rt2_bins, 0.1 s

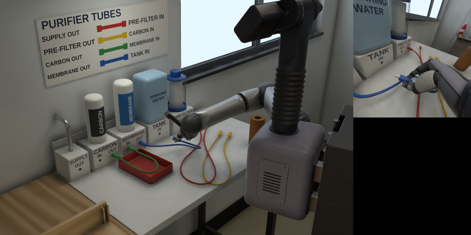R 500 -288 64, 62 -6 -79, -11 -99 -1, 4, tips 14 27 105, 13 48 106, 5 38 52, -9 36 46. Base. Camera -151 869 767, 45 -79 -42, -87 -49 -1

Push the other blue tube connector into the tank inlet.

0 138 123 124 128 128 116 253 128 128 128 128 128 128 128 128 128 128 128 128 128 128 128
